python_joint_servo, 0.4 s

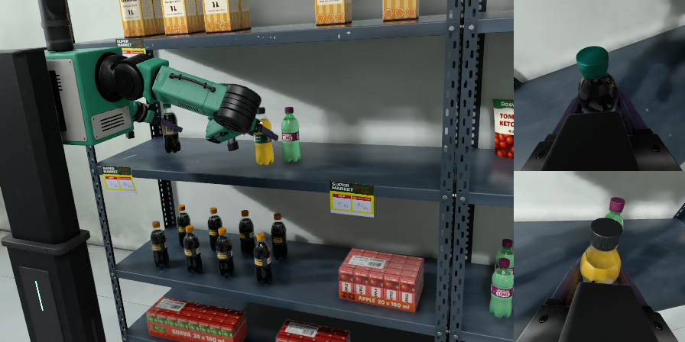R joints 6 75 -41 124 -6 -55 90, 523 -312 966, 83 -19 -53, -23 -97 1, 56. L joints 28 37 -50 108 12 -47 39, 597 83 966, 78 -33 -53, -39 -92 0, 56. Torso joints 800. Camera -878 -943 1348, 86 41 -31, 41 -91 -8
right.servo_j([0.108, 1.310, -0.714, 2.167, -0.111, -0.954, 1.570])
right.gripper.move(0.056)
left.servo_j([0.488, 0.654, -0.872, 1.893, 0.217, -0.820, 0.688])
left.gripper.move(0.056)
torso.move(0.800)

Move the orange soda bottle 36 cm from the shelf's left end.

right.servo_j([0.219, 1.176, -0.843, 2.232, -0.111, -0.877, 1.336])
right.gripper.move(0.052)
left.servo_j([0.487, 0.658, -0.871, 1.898, 0.217, -0.822, 0.688])
left.gripper.move(0.051)
